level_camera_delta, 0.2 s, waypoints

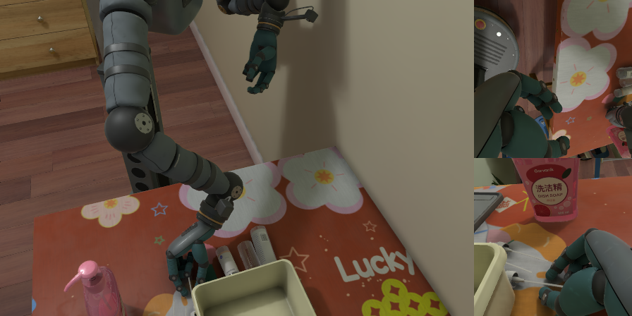R -93 797 383, 13 72 -69, -99 2 -16, 3, tips 15 34 124, 16 60 126, 6 44 74, -10 40 66, -22 39 59. L 40 604 824, -48 14 -87, -19 -98 -5, 30, tips 15 -25 124, 23 -69 125, 6 -69 125, -10 -40 66, -21 -39 60. Camera 1490, 0 73 69, 100 0 0

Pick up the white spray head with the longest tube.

R500501500500500500497t500503500i500496500m500500500r500500500l500500499 L500500500500500500499t500500500i500500501m500500500r500500500l500500500
